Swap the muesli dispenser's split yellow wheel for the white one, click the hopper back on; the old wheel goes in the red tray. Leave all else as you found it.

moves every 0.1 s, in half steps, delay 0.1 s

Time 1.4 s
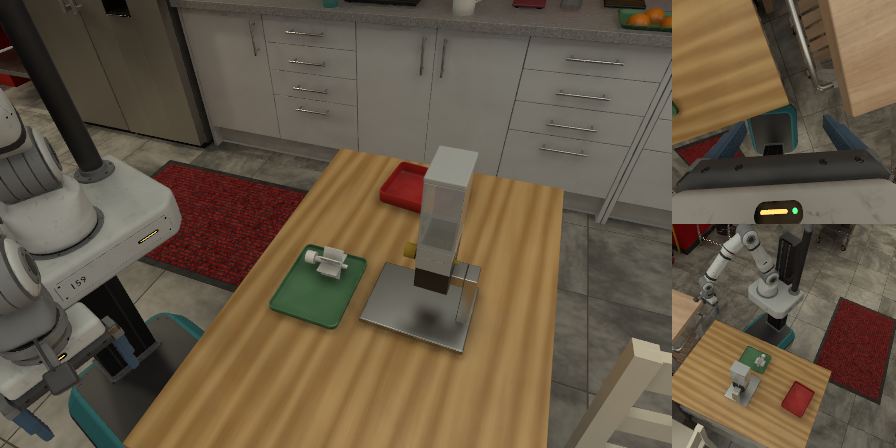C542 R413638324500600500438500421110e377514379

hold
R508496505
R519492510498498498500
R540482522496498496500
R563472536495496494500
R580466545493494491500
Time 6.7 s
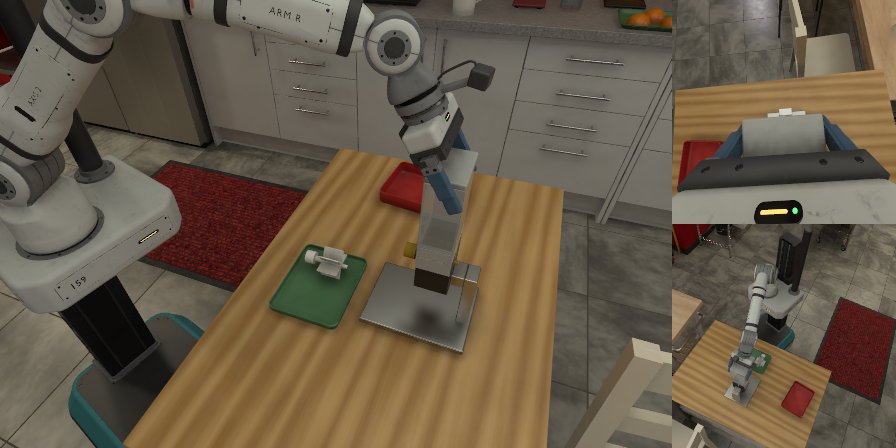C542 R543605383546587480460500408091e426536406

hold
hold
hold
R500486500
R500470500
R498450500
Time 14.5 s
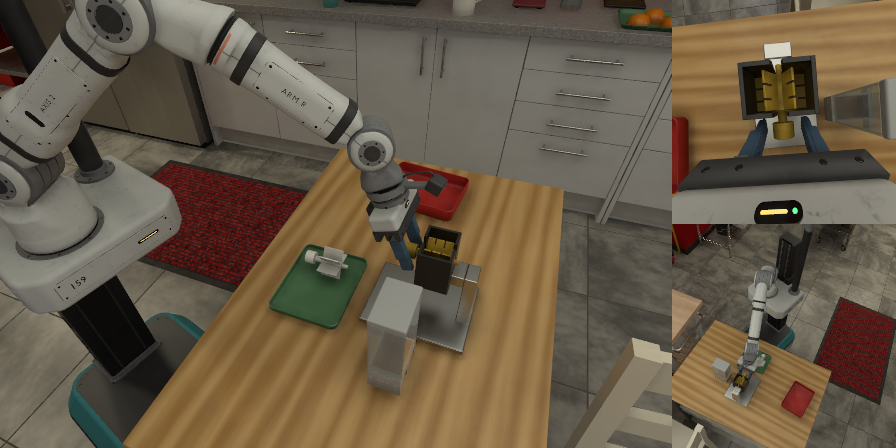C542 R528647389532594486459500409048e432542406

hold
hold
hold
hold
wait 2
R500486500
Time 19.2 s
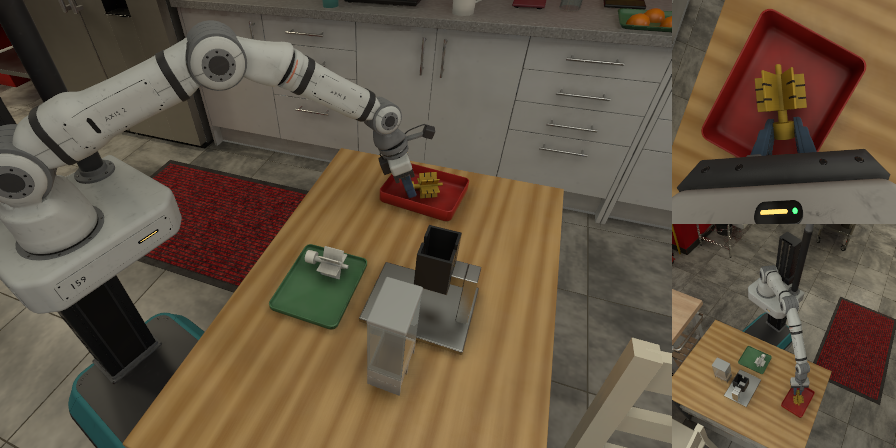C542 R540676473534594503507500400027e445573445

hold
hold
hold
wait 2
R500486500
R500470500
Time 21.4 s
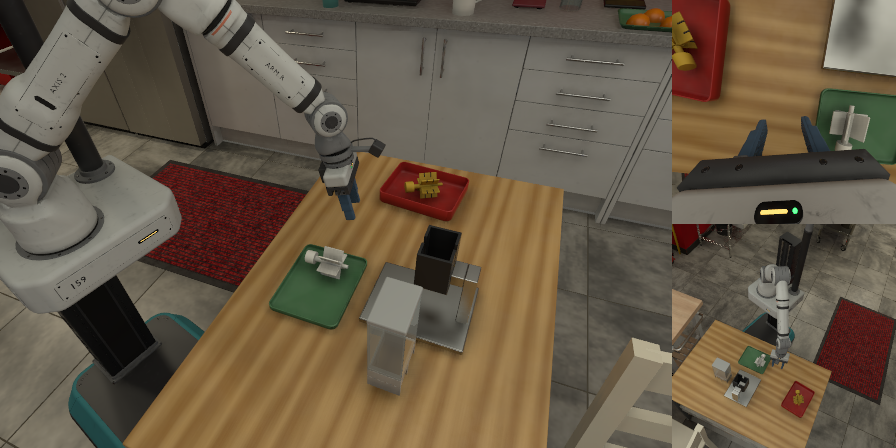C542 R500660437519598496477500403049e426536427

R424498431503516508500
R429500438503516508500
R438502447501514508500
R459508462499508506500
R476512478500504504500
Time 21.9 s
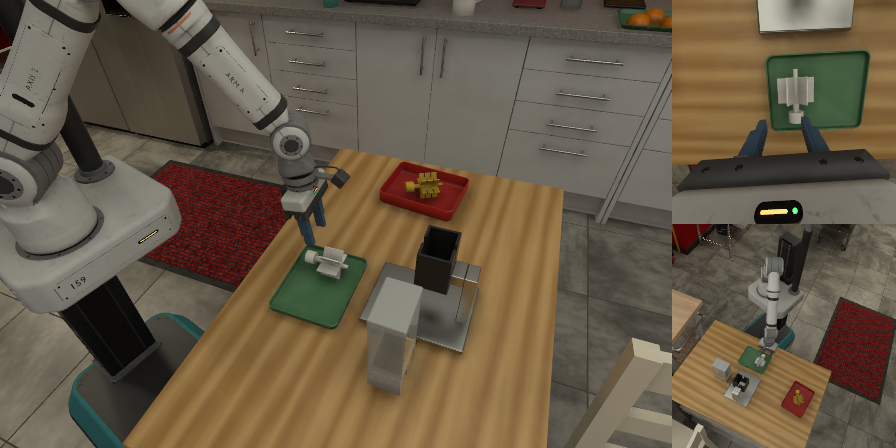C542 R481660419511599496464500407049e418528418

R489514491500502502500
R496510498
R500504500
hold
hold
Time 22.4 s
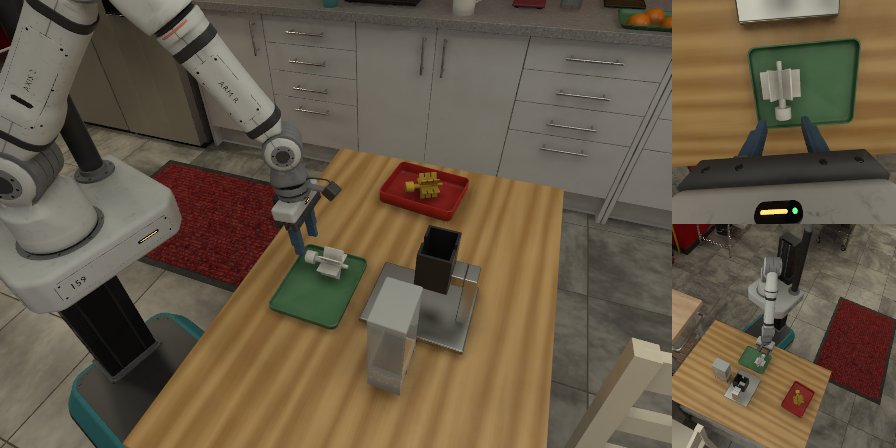C542 R477663416509599496462500408049e419528417

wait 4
R500508500
R502518498500502500500
R504530498
R506540499
R504544498
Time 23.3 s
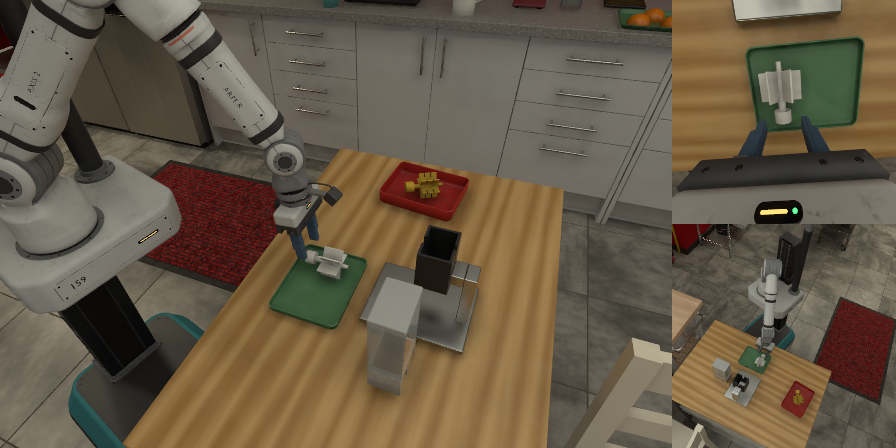C542 R478667416509600496461500408049e421530417

R504542498
R504532498
R502522500
R500512500
hold
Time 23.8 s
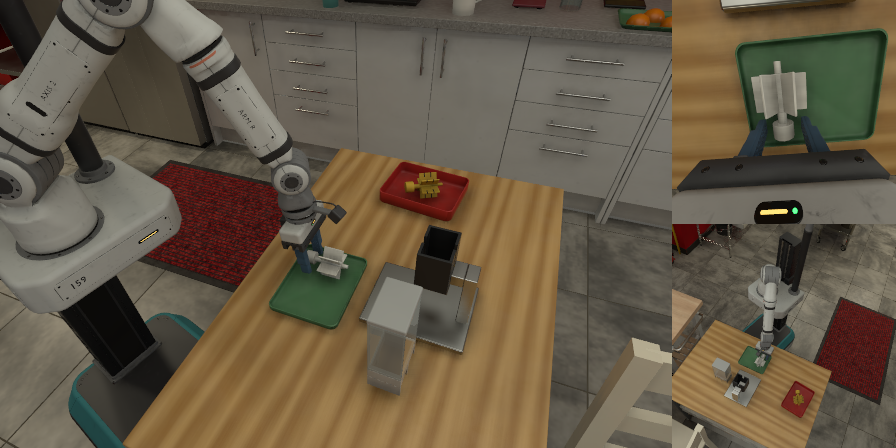C542 R479676415509600496461500408049e428537416

hold
R500498500502500500466
hold
hold
hold
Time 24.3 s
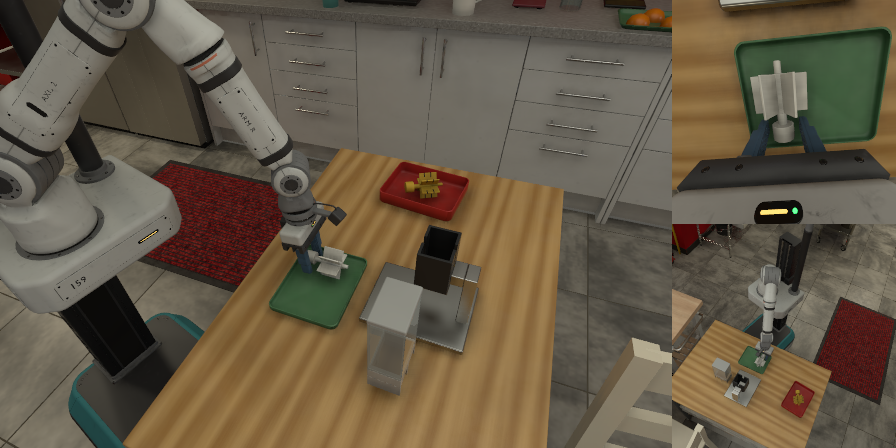C542 R479677415509600497461500408038e428537416

hold
hold
hold
hold
R500486500
R500468500
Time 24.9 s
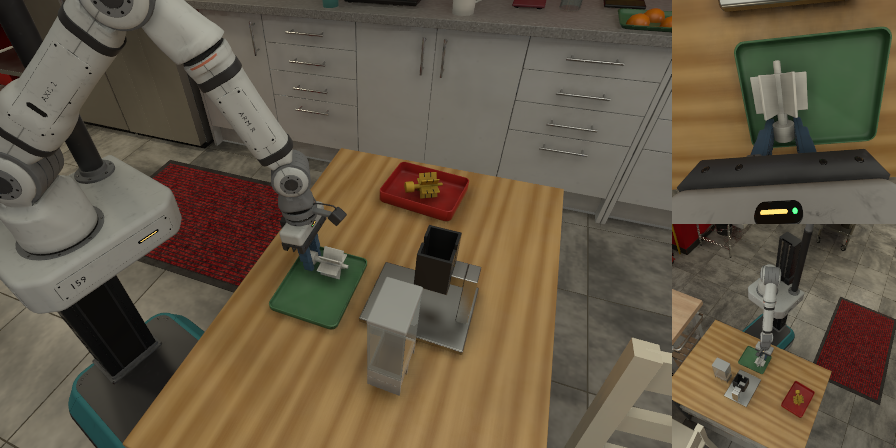C542 R479677415509600497461500408027e428537416

R506442497
R517422489
R536412479
R553414470
R561416467
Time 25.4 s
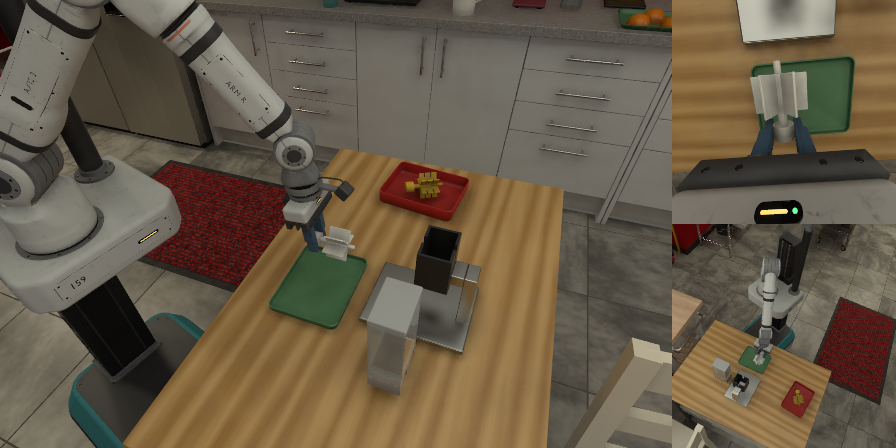C542 R485658412509600497461500408027e420529415

R563418467
R561416465
R563418463498502500500
R568424462
R570430462
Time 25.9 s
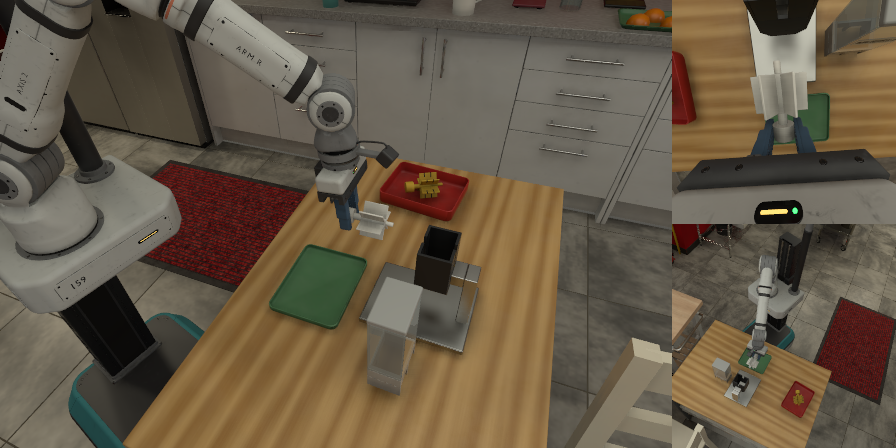C542 R502636403509600496460500408027e418528411

R576438458
R580452457
R576478458
R563500465500500498500
R542514476
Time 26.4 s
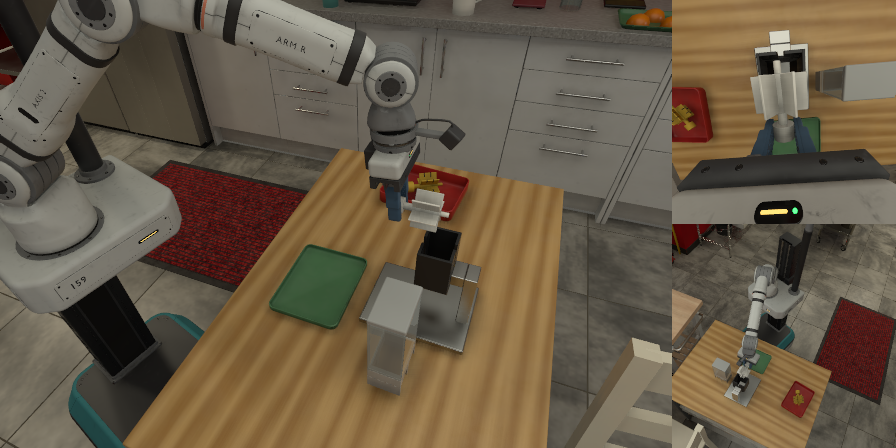C542 R523624392508600496460500408027e428538406

R521520488
R508518497
R502510500
R500504500
hold
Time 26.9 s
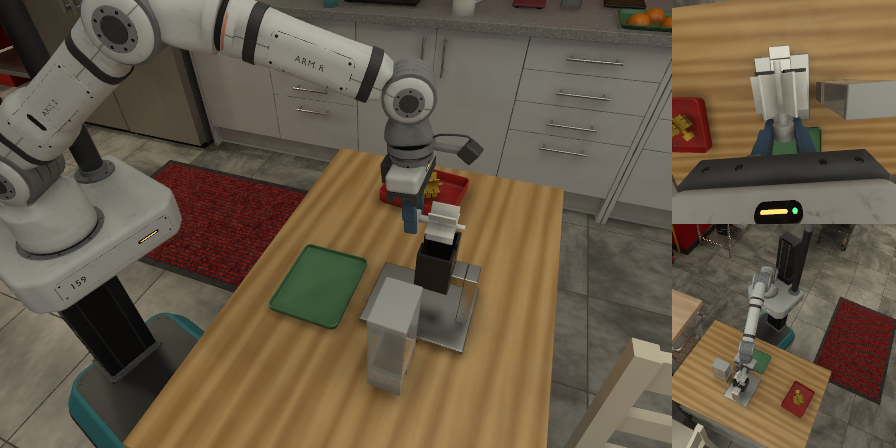C542 R527628389509600496460500408027e433544404

hold
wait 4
R500506500500502500500
R500514500500504502500
R500528500
R500540500
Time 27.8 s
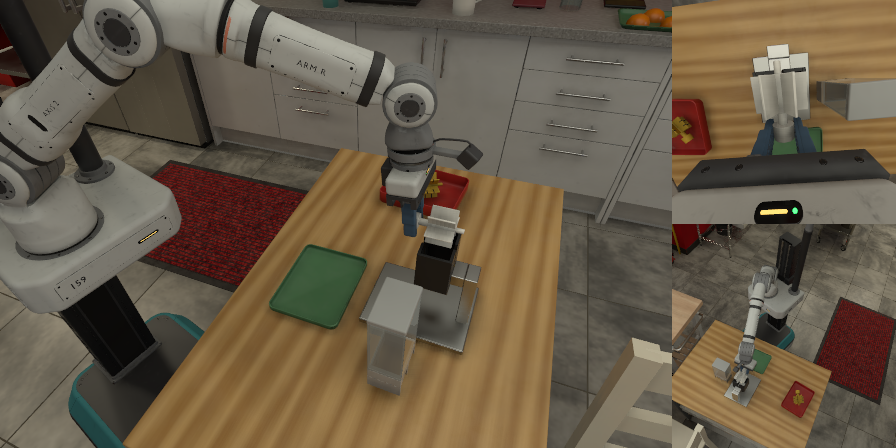C542 R527630389508600496459500409027e434545404

R500546500
R500546500
R500548502
R500546500
R500536500
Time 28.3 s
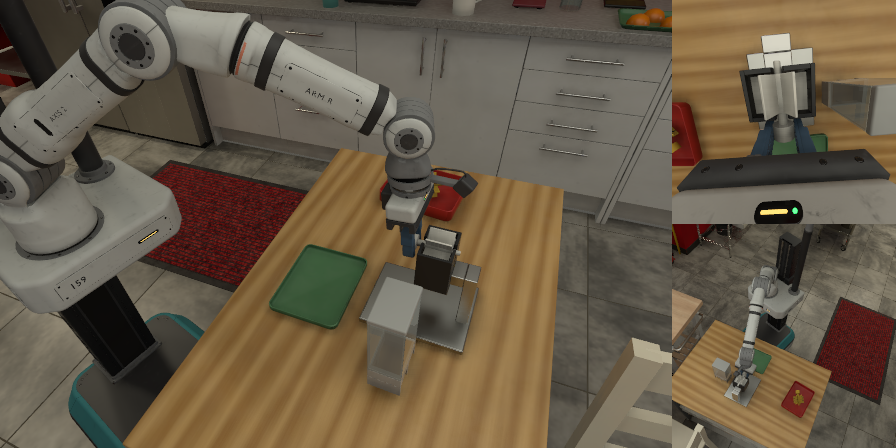C542 R528643390508600496458500409027e437549403

R500526500
R500512500
hold
hold
R498500500500500500522
hold
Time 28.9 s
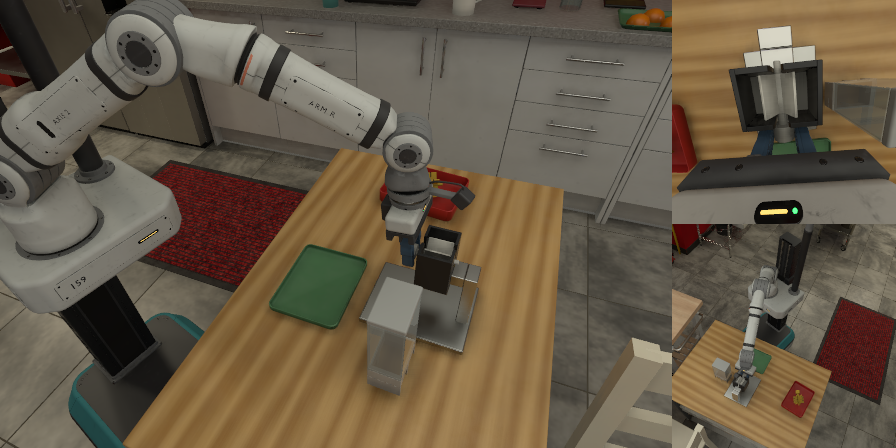C542 R528648389508600496459500409027e438552403

hold
R500500500
hold
hold
R500498502
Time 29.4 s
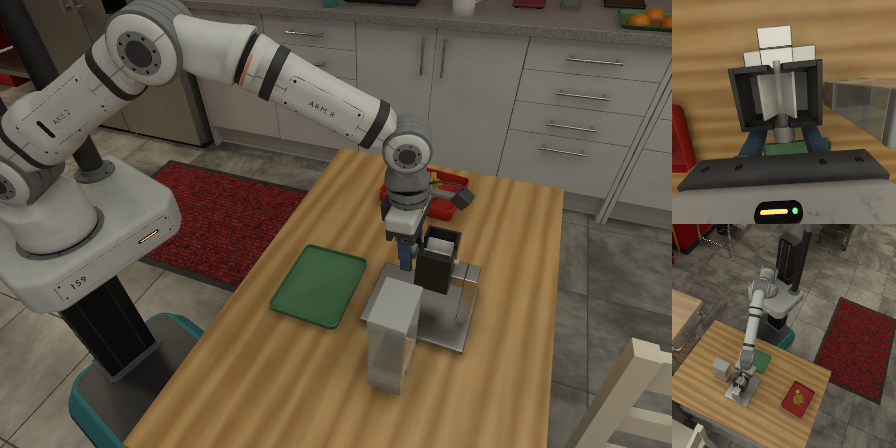C542 R527648389508600496459500409049e438552403

R496488502
R492476503
R483454507
R479436508500500498540
R478428496498500496540
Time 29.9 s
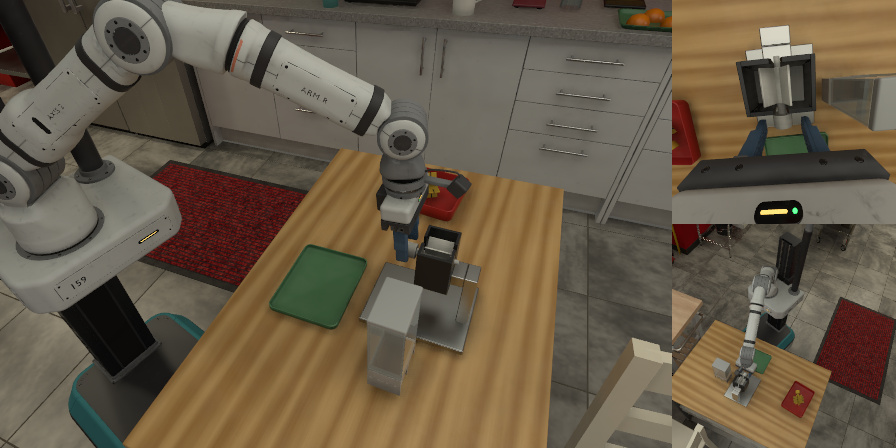C542 R525641390509600496459500409049e436548404

R478432480497500494540
R476442458493500487540
R471452437492500479540
R464470423488498475540
R459490414486498473534
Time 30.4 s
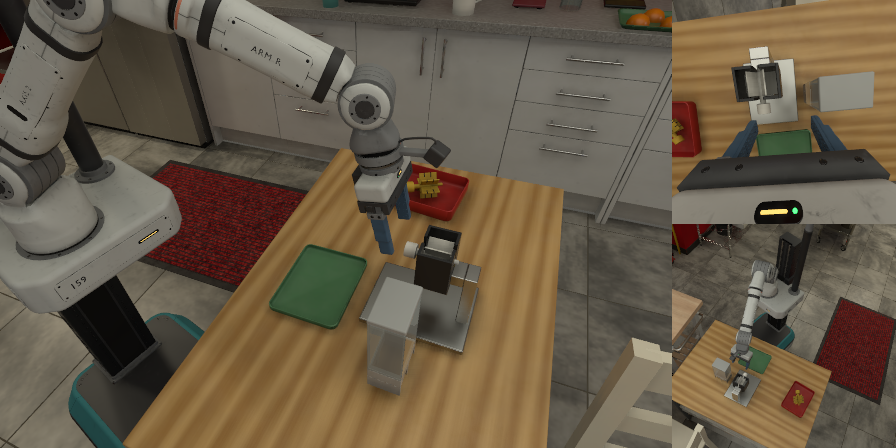C542 R518625380522597491459500409081e423533402

R461508416486500473500
R464518423488500475500
R473520441492498481500
R481516460493500487500
R488510475495500492500
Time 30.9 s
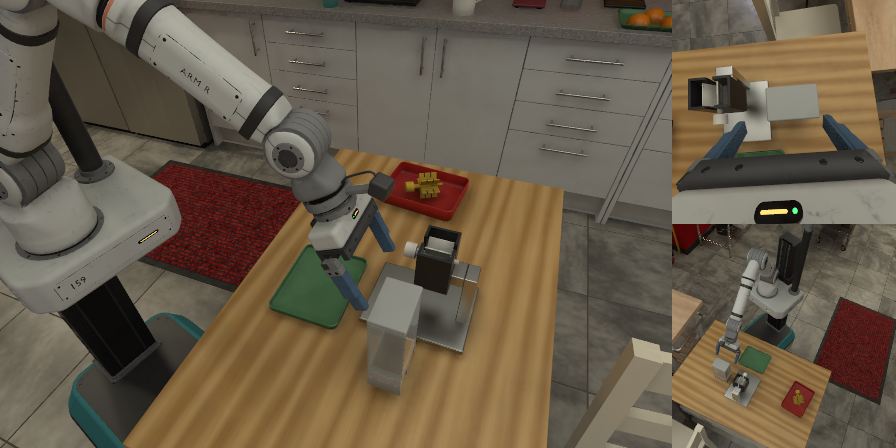C542 R509628360542589482460500408110e411525396

R491506483497500494500
R495504490
hold
hold
hold
hold
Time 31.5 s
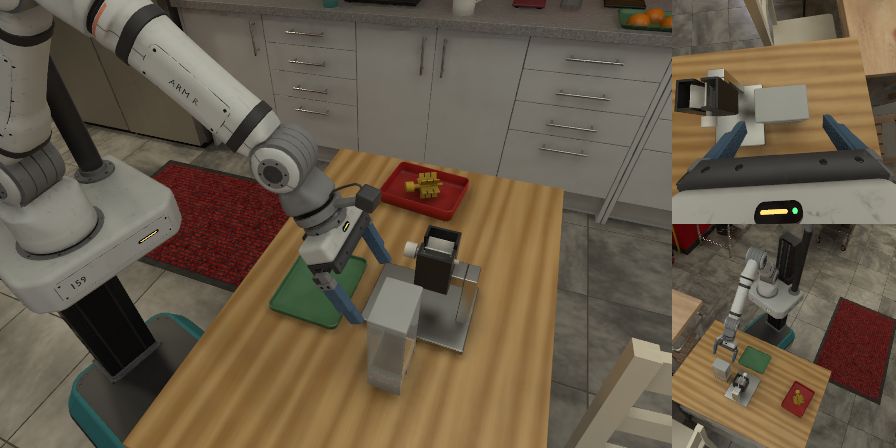C542 R508629357546587480460500408110e410524395

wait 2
R508508499
R516518495
R529534490
R539544485
R544548484
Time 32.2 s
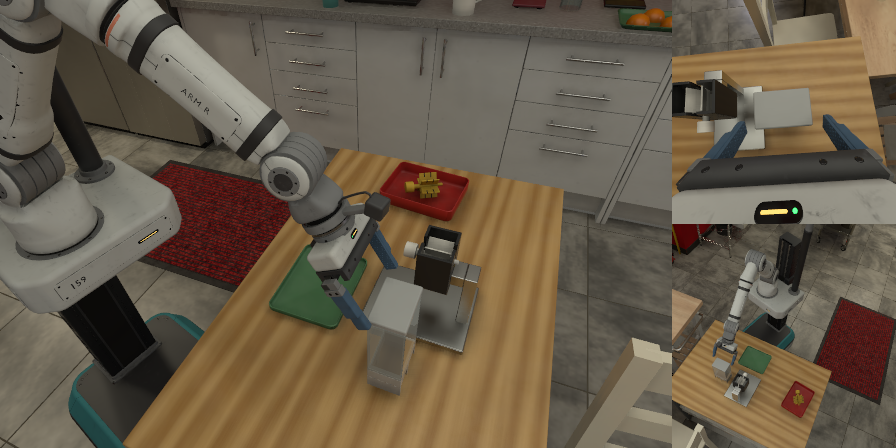C542 R511633356546587480460500408110e414528393

R542546483
R531534487
R519522490
R508510495
hold
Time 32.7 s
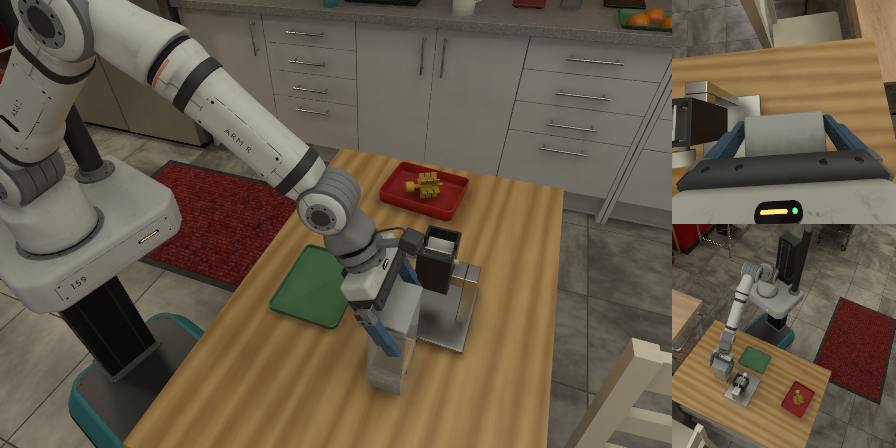C542 R521644352545587480460500408110e424538389

hold
R500500502500500500474
R500500500
hold
hold
hold
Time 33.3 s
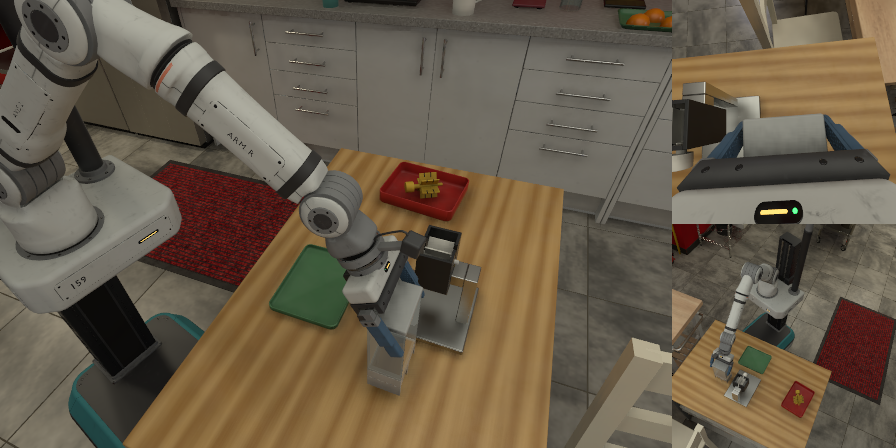C542 R521644352545587480460500408099e424538389

hold
hold
R500498502500500500493
R500498502500500500504
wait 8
R498496500
hold
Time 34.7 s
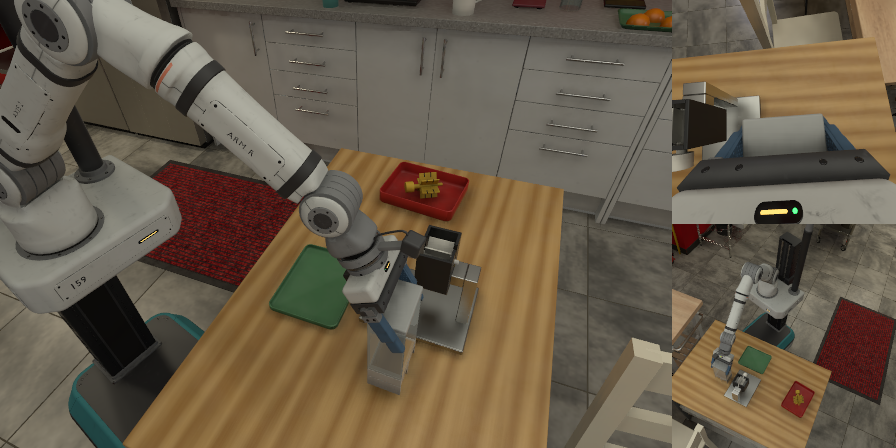C542 R521644352545587480460500408090e424538389

hold
hold
R500484500
R500466500
R500438500
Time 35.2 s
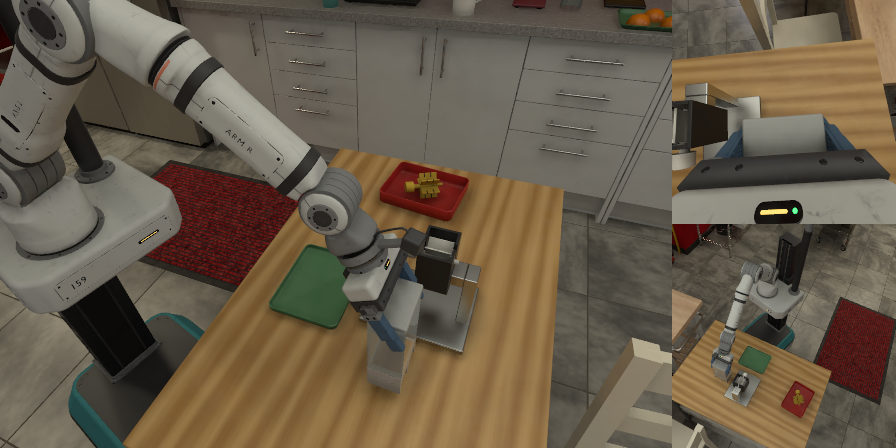C542 R521642352546587480460500408090e424537389

R498412502
R498396502
R498390502
R500388500
R500388502
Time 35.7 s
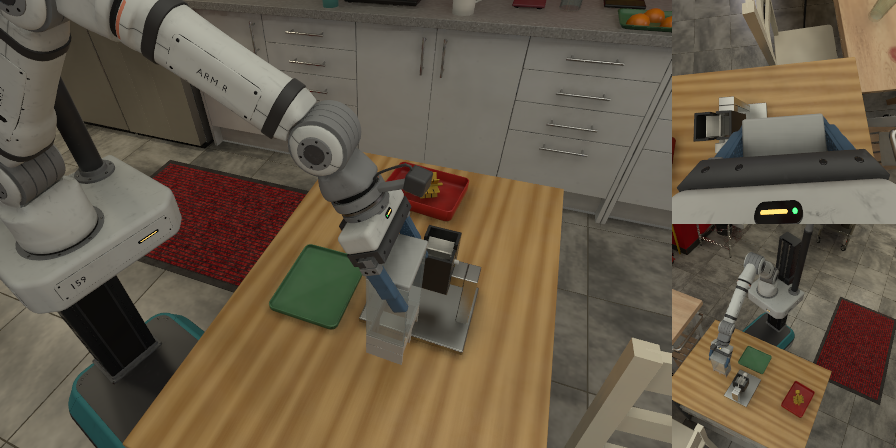C542 R521617352545587480460500408090e416529393

R505394508
R514404521
R530428543
R547454562
R560480577
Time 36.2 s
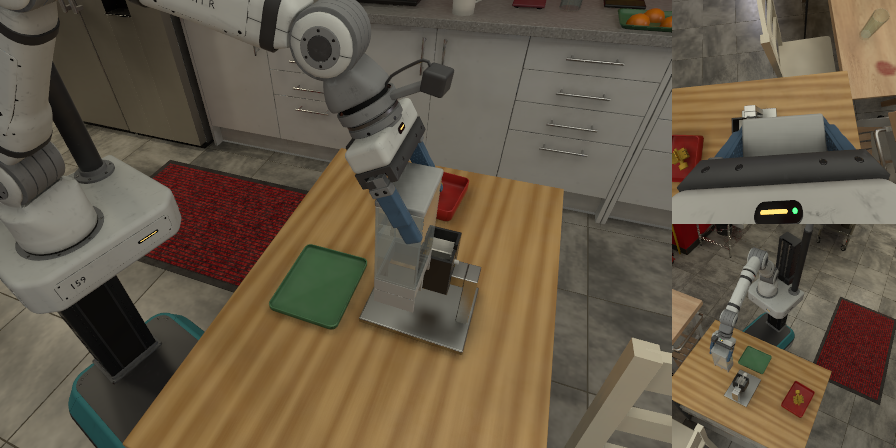C542 R526593359545587480460500408090e411525397

R563496584
R561502582
R554504575
R538510553
R520514530
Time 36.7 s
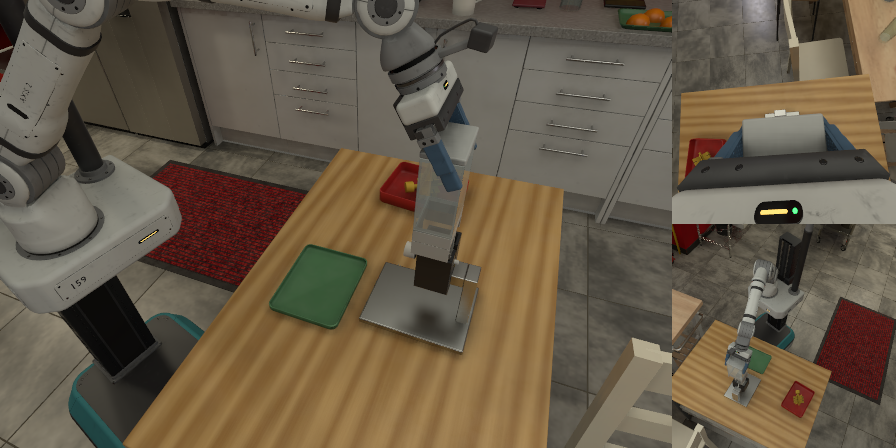C542 R542593380545587480460500408090e422532404

R507512511
R502508504
hold
R498500500
hold
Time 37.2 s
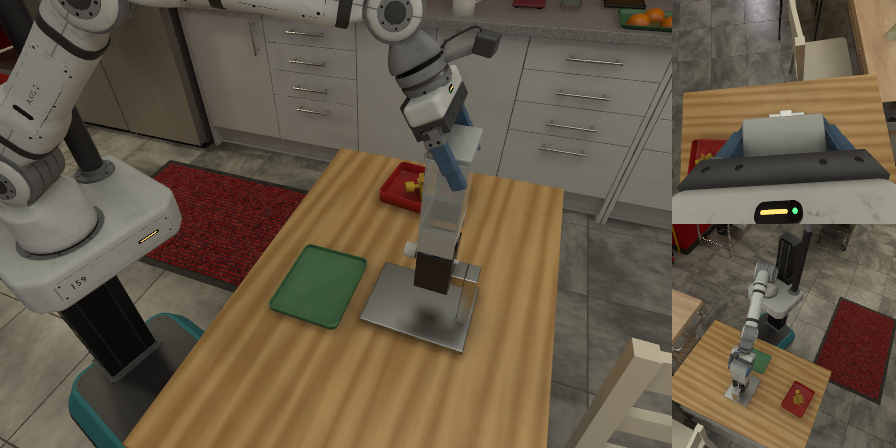C542 R543595383545587480460500408090e425534406

hold
R500506498
R500516498502500500500
R500526498
R500532500
R498534500
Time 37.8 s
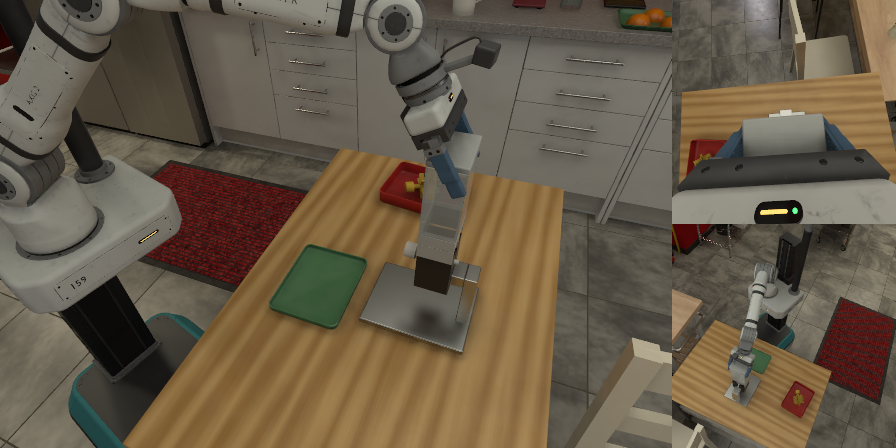C542 R544599382545587481460501408090e425535405

R498530502
R498522500
R500516502
R500512500
hold
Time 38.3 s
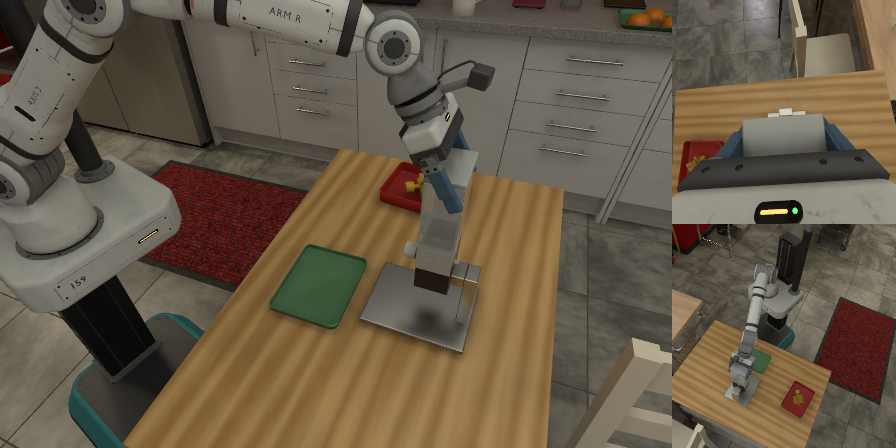C542 R543605383546587480460500408090e426536405

hold
R500508498502500500514
R500504498502500500520
R500502498
R500502498
hold
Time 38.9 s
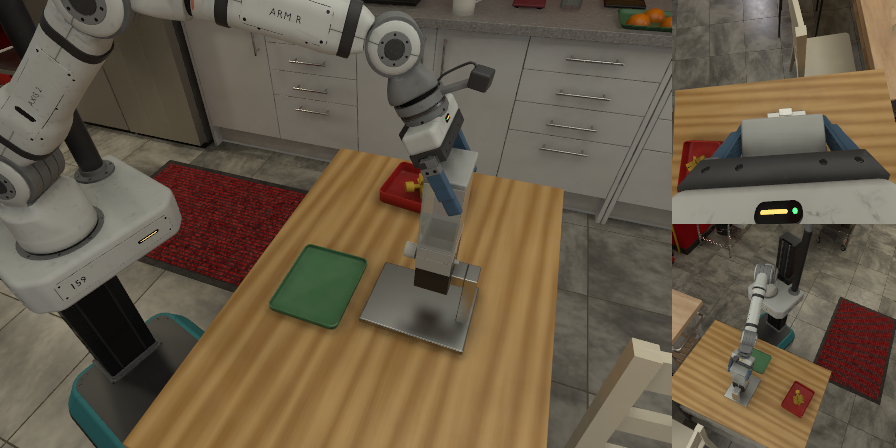C542 R543606382545587480460500408101e426536405

hold
hold
R498498502
R490496505
R477492510
R454486520
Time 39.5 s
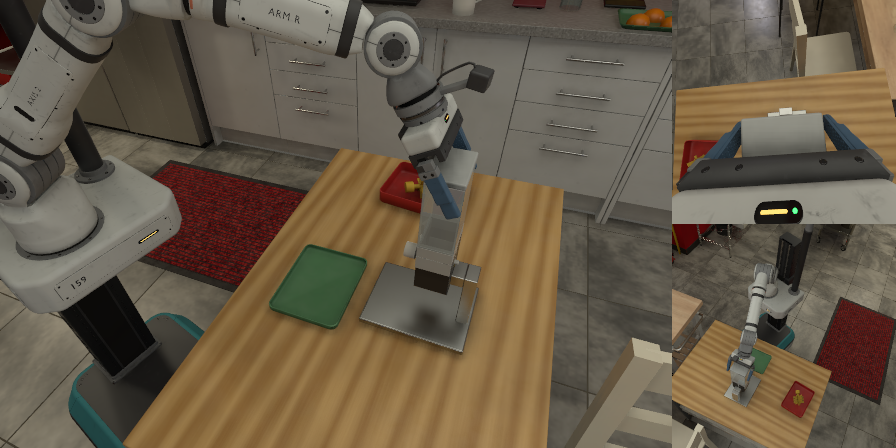C542 R543605383546587481460501408110e425535405

R435478529
R421472535
R414470539
R419472537
R427476532
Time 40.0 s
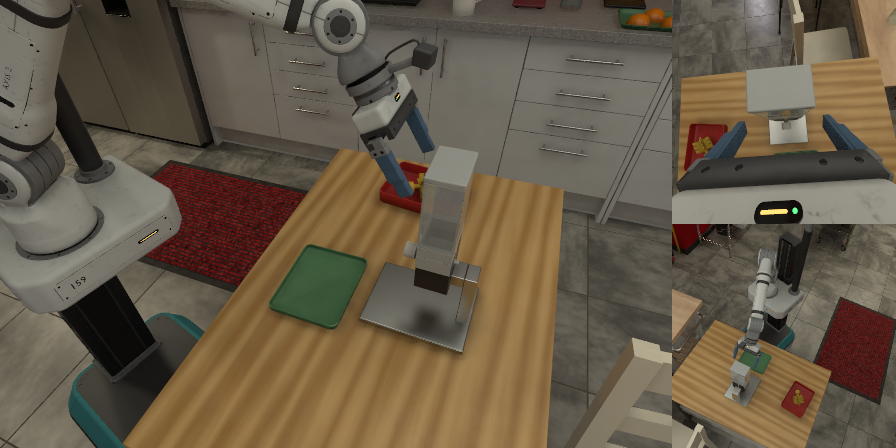C542 R525599390546587481460501408110e409521410

R448484524
R469490515
R487496507
hold
hold
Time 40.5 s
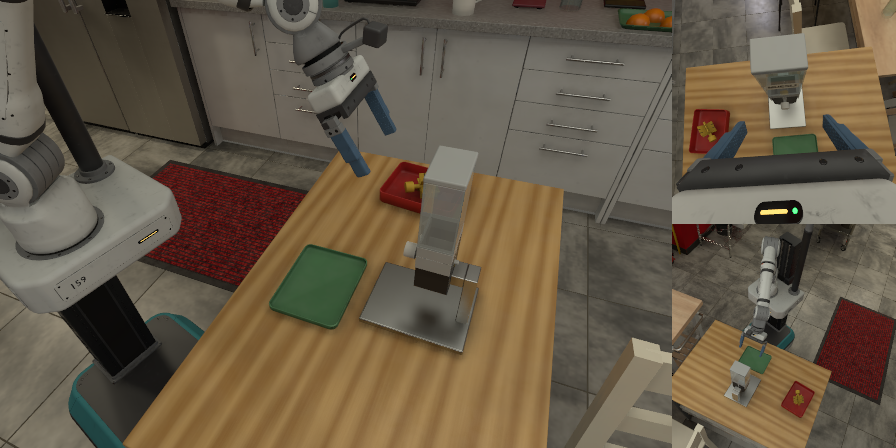C542 R512595396546587481460501408110e398515412

hold
hold
hold
R500502500
hold
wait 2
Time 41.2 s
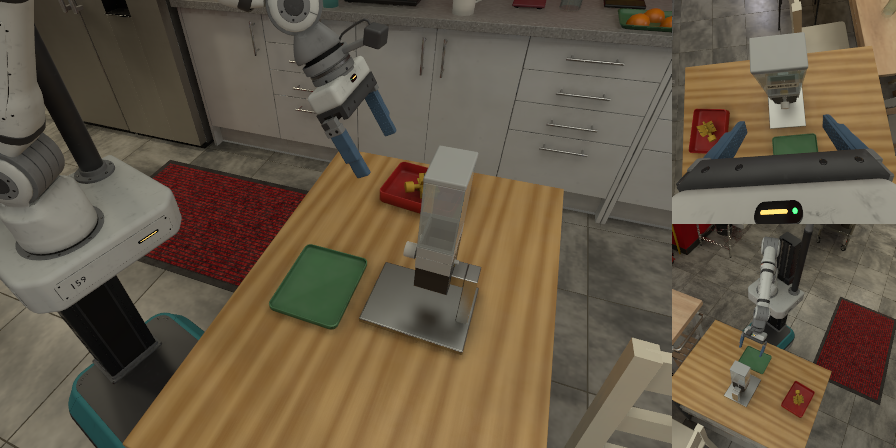C542 R513596396546587481460501408110e398515412

hold
hold
hold
hold
hold
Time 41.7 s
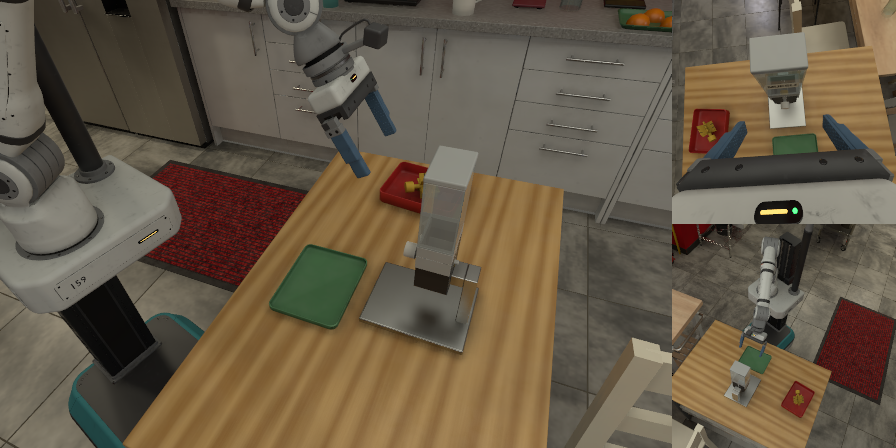C542 R513596396546587481460501408110e398515412

hold
hold
hold
hold
hold
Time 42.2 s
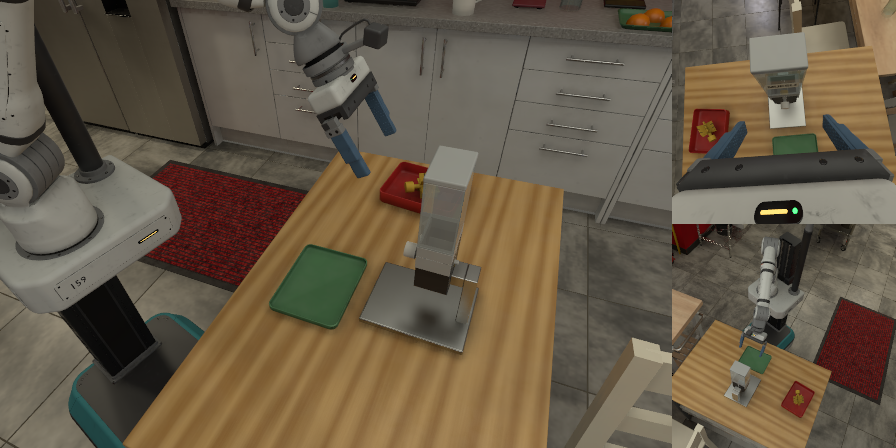C542 R513596396546587481460501408110e398515412

done
